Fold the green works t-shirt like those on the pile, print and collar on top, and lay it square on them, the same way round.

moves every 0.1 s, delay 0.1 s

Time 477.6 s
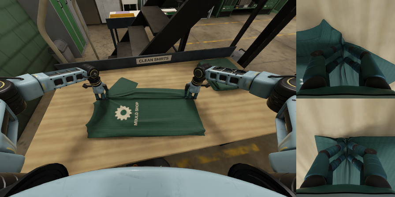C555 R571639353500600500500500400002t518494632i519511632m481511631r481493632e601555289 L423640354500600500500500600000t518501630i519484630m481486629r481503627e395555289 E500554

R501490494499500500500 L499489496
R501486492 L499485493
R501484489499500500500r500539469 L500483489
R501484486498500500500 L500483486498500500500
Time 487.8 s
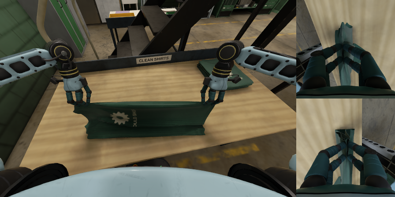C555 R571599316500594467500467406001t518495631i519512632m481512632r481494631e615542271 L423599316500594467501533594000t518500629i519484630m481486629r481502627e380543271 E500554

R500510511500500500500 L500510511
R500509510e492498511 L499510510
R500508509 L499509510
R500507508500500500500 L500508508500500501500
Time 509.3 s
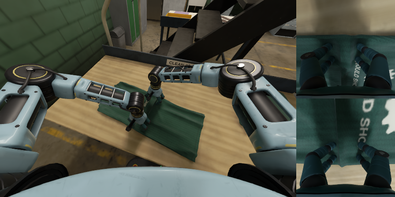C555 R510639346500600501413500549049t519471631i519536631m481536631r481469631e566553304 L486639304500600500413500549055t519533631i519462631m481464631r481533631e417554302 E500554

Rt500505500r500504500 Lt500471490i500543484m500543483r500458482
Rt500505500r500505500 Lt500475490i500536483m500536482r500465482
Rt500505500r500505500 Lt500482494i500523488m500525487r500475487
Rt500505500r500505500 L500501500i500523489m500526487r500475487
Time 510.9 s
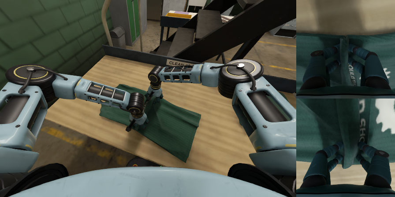C555 R510638346500600500413500549030t519490631i519536631m481536631r481486631e566553304 L486639304500600500413499549005t519509628i519488627m481489628r481509627e417554302 E500554

Rt500505500r500504501
Rt500505500r500505500
R500503500t500506500r500505500 Lm500530481r500470481
Rr500505500
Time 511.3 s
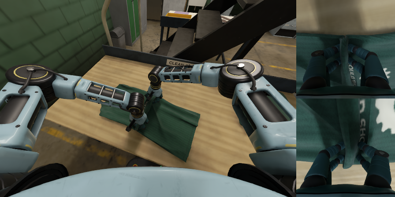C555 R510638346500600500413500550025t519495631i519537631m481536631r481490631e566553304 L486639305500600500413499550004t519509627i519489627m481489628r481509627e417554302 E500554

Rr500505500
Rr500505500
Rr500505500
Rt500506497i500491498m500491499r500507496
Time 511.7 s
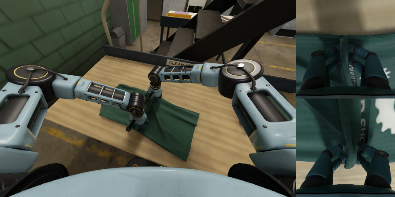C555 R510638346500600500413500549021t519499631i519537631m481536631r481496631e566553304 L486639305500600500413499549004t519509627i519489627m481489628r481509627e417554302 E500554

Rt500515491i500474494m500474495r500520487
Rt500522484i500460485m500460486r500531475
Rt500520485i500461483m500462483r500530475 L500502499
Rt500517487i500464484m500466484r500527478
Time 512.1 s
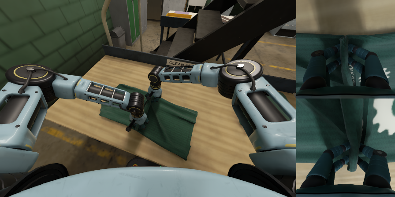C555 R510639346500600501413500549004t519507627i519527630m481525629r481505626e566553304 L487639304500600500413500549004t519509627i519489627m481489628r481509627e417554302 E500554

R501502499 L500503499t500481490
R501503499
hold
hold
hold
R501503499
hold
hold
hold
R501504499
hold
R501503499
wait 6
R501504499
hold
R501503499
hold
hold
hold
hold
hold
R502500498 L499499500
R504496498 L497495501
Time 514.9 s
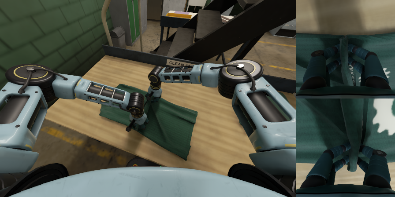C555 R510639346499600501413499549003t519507627i519526629m481525629r481506626e566553304 L487639304500600500413500549004t519509628i519488628m481489628r481509627e417554302 E500554

R505491497499500499500 L496490501
R506486497 L495486501i500530482
R505482496499500499500 L495482501t499481490
R504481497 L496480501m500531480
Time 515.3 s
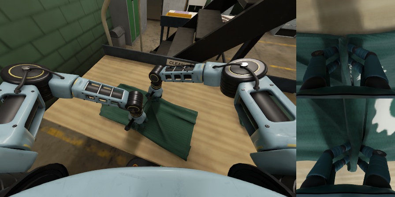C555 R511637345500600500413500549003t519507627i519526630m481525629r481506626e568552303 L485636304500600500413500549004t519508628i519488628m481488628r481509628e415552301 E500554

R502479498 L497479501r500470480
R500478500 L497479500i500530481m500532480
R499478500 L498478500
R498478500 L498478500
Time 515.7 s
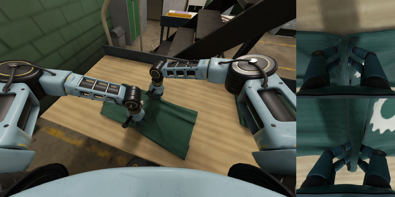C555 R512630345500600500413501549003t519507627i519526630m481525629r481506626e570548303 L484630305500600500413500549004t519508628i519488628m481488628r481509628e413549300 E500554

R498478500e499488499 L498478500r500469480
R498478500 L498478500t500480489
R499479500 L498480500
R499481500 L498481500m500532479r500469479
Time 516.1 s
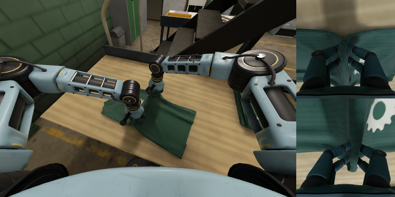C555 R511623345501600500413501549003t519507627i519526630m481525629r481506626e570544302 L483623305500600500413500549004t519508628i519488628m481488629r481509628e411546299 E500554

R499484500 L499484499i500531481
R499487499 L499487499
R500491499 L500491499
hold
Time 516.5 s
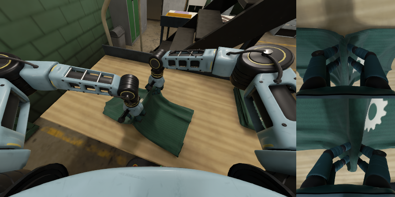C555 R511618346501600500413501549003t519507627i519526630m481525629r481506626e570542302 L483617305500600500413500549004t519508628i519488628m481488629r481509628e409543298 E500554

hold
hold
R500499499
hold
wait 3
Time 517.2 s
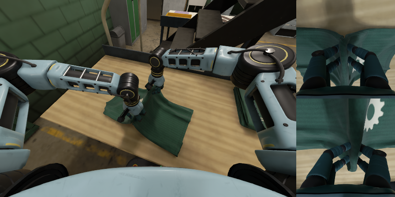C555 R511616346501600499413501549003t519507627i519526630m481525629r481506626e570541302 L483616305500600500413500549004t519508628i519488628m481488629r481509628e409543298 E500554

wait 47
R500498499 L500499499e500496500
R500495499e498496500 L500495499e500493500
R500491499e498491500 L500490499e500489500
R500485499e498485500 L500484499e500485500
R500479499e499481500 L500479499e499480500
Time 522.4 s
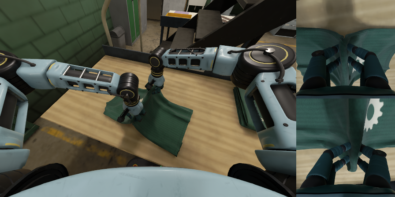C555 R511616346501600499413501549003t519507627i519526630m481525629r481506626e570541302 L483616305500600500413500549004t519508628i519488628m481488629r481509628e409542298 E500554

R501473499e500477500 L500474499e499476500
R501468499e500474500 L500468499e499473499
R501470499e500475500 L500471499e499474500
R500471498e499474500 L501471499e500474500
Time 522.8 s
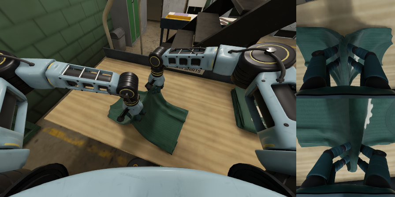C555 R511615346501600500413501549003t519507627i519526630m481525629r481506626e571541302 L483615305500600500413500549004t519508628i519488628m481488629r481509628e409541298 E500554

R500475498e499476501 L501475499e500476500
R500474499e498475500 L500474499e500475500
R500477499e498478501 L500477499e500477500
R500475499e499477500 L500475499e499476500
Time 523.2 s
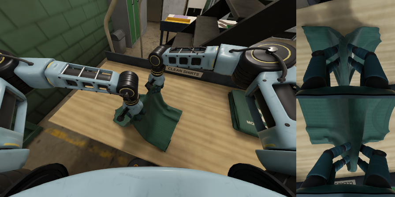C555 R511614346501600500413501549003t519507627i519526630m481525629r481506626e571540302 L483614306500600500413500549004t519508628i519488628m481488629r481509628e409541297 E500554

R501475498e499477501 L500475499e500476500
R501474499e499476500 L500474499e500475500
R501476499e499478501 L500476499e500477500
R500475499e499477501 L501475498e500476500
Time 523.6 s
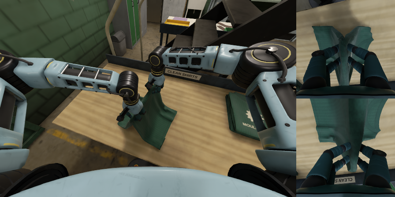C555 R511614346501600499413501549003t519507627i519526630m481525629r481506626e571540302 L483614306500600500413500549004t519508628i519488628m481488629r481509628e409541297 E500554

R500474499e498476501 L501475498e500475500
R500475499e498476501 L501476499e500476500
R500474498e499476500 L500475499e499476500
R500475498e499476500 L500475499e499476500
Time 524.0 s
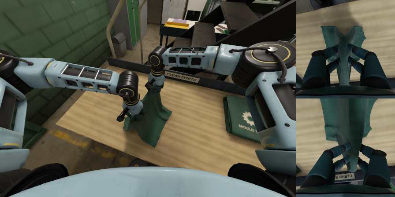C555 R511614346501600499413501549003t519507627i519526630m481525629r481506626e570540302 L483614305500600500413500549004t519508628i519488628m481488629r481509628e409541297 E500554

R501475498e499477500 L500475499e499476500
R501477499e499479501 L500477499e500478500
R501476499e499478501 L500476499e500477500
R500475499e498477501 L500475499e500476500
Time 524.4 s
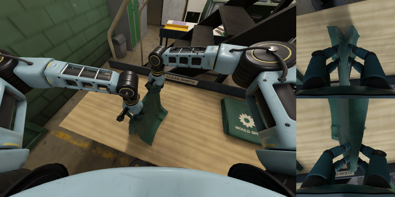C555 R511614346501600500413501549003t519507627i519526630m481525629r481506626e571540302 L483614306500600500413500549004t519508628i519488628m481488629r481509628e409541297 E500554

R500475499e498476501 L500475498e500475500
R500473498e498475501 L501473498e500474500
R500473498e499475500 L501473498e500474500
R500475498e499477500 L501476499e500477500
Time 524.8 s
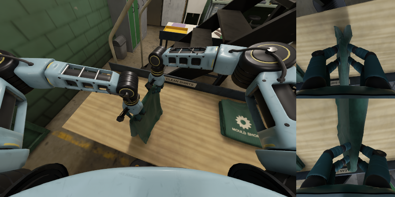C555 R511615346501600499413501549003t519507627i519526630m481525629r481506626e571541302 L483614305500600500413500549004t519508628i519488628m481488629r481509628e409541297 E500554

R501478499e499480501 L500478499e500479500
R501479499e498479501 L500479499e500478500
R501480499e498480501 L500480499e500479501
R500483499e498481501 L500483499e500481501
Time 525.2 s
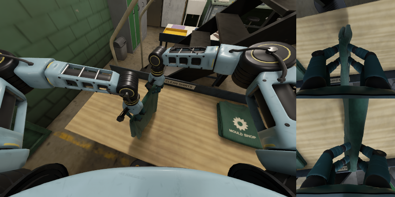C555 R511614346501600499413501549003t519507627i519526630m481525629r481506626e571540302 L483614305500600500413500549004t519508628i519488628m481488629r481509628e409540297 E500554

R500488498 L500488498e501488501
Le499492500
hold
hold
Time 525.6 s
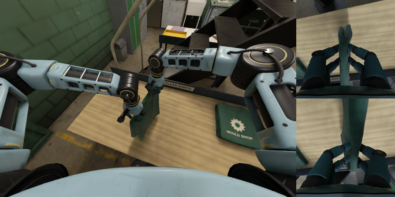C555 R511617346501600499413501549003t519507627i519526630m481525629r481506626e570542302 L483616305500600500413500549004t519508628i519488628m481489629r481509628e409542298 E500554

hold
L501499499
hold
hold
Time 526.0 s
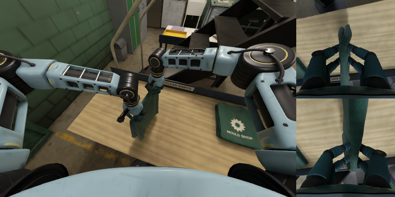C555 R511616345501600499413501549003t519507627i519526630m481525629r481506626e571541302 L483616305500600500413500549004t519508628i519488628m481489629r481509628e409542297 E500554

hold
hold
hold
hold
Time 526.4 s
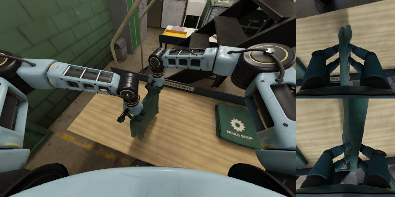C555 R511616345501600499413501549003t519507627i519526630m481525629r481506626e571541302 L483616305500600500413500549004t519508628i519488628m481489629r481509628e410542298 E500554

hold
hold
hold
hold
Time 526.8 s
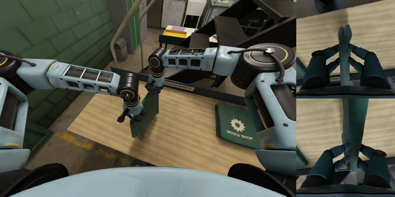C555 R511616345501600499413501549003t519507627i519526630m481525629r481506626e571541302 L483616305500600500413500549004t519508628i519488628m481489629r481509628e410542298 E500554

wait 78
Lm500532479
hold
hold
hold
hold
hold
hold
hold
hold
R503497499501502501500 L500498501500502500500
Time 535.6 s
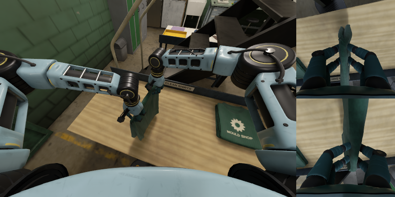C555 R511616345501600499413501549003t519507627i519526630m481525629r481506626e571541302 L483616305500600500413500549004t519508628i519488628m481489629r481509628e410542298 E500554

R506496498501504501500 L500496503501505501500
R509494498502507502500 L500494505501507502500
R510493498502508503500 L501493506502508502500
R512492498502509503500 L501492507502509502500
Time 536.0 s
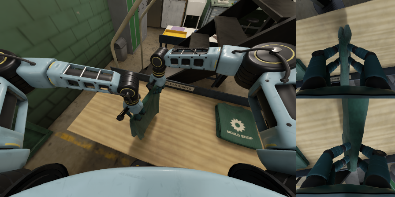C555 R513615345499600501416499554003t519507627i519526630m481525629r481506626e573541301 L483615307498600501416498554004t519508628i519488628m481489629r481509629e410541298 E500554

R513491497502510503500 L501492508502510503500
R513491497502511503500 L500491509502511503500
R514490497503511504500 L500491510503511503500
R514491497503512504500 L501490511503512503500
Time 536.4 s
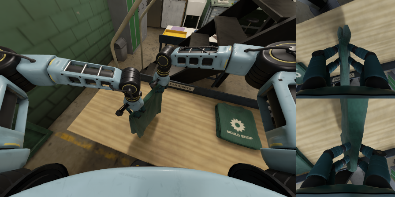C555 R516613345496600503421495562003t519507627i519526630m481525629r481506626e578539299 L483613310496600503421495562003t519508628i519488628m481489629r481509629e411540298 E500554

R515490496503512503500 L501490512504512504500r500468478
R515490496503513503500e517492491 L501490513504513504500
R515490496503513503500e517490490 L501489513504513504500i500531480
R515490496503514503500e517492490 L501489514504514503500
